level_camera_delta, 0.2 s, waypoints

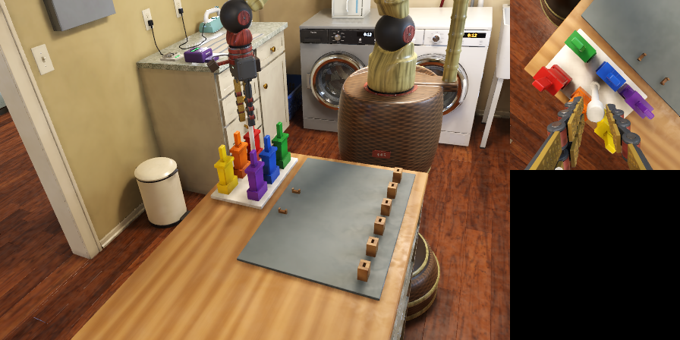R -68 489 1085, 1 100 0, 34 0 -94, 32. Base. Camera 708, -5 53 85, 100 10 0

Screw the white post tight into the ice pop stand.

R500500500500500500479 B500500500
